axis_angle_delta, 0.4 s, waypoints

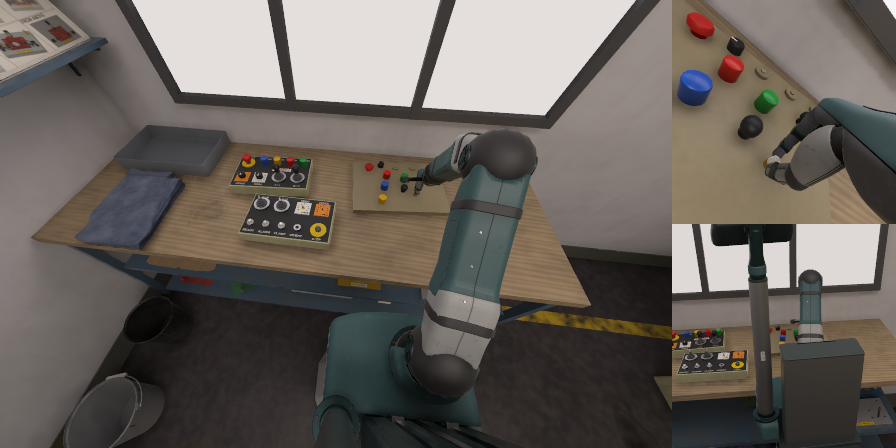R 685 -97 59, 0 0 -100, 98 -18 0, 2, tips 15 31 124, 17 53 125, 7 44 69. Base. Camera 12 179 747, 57 5 -82, 9 -100 0

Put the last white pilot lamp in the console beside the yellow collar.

position: -3.1 6.5 3.2; rotation: -0.02 -0.01 1.00 5.7; gripper: 0.0; thumb: 0.1 1.1 -0.3; index: 0.2 -1.2 -0.5; middle: 0.0 0.0 -0.3
base: 0.0 0.0 0.0
